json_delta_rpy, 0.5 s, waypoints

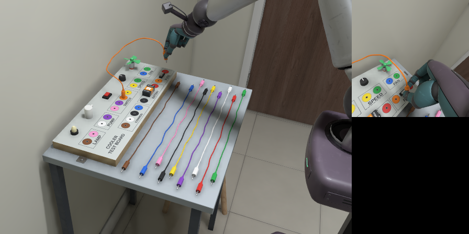R 635 -251 953, 34 16 -93, 44 -90 0, 1, tips 15 35 124, 16 57 125, 7 44 65, -10 42 58, -22 41 53. Base. Camera 288 787 1534, 22 -76 -61, -94 -32 7

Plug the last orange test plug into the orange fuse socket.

{"arm": {"position": {"x": 14.3, "y": 12.4, "z": -60.4}, "rotation": {"roll": 5.0, "pitch": -10.6, "yaw": -10.9}, "grip": 0.00, "thumb": {"thumb_x": 0.6, "thumb_y": 6.6, "thumb_z": -2.0}, "index": {"index_x": 0.9, "index_y": -6.5, "index_z": -2.1}, "middle": {"middle_x": 0.0, "middle_y": 0.0, "middle_z": 0.2}, "ring": {"ring_x": -0.4, "ring_y": 0.1, "ring_z": -0.7}, "little": {"little_x": 0.5, "little_y": 0.0, "little_z": 0.2}}, "base": {"forward": -0.2, "left": 0.1, "turn_left": 0.0}}
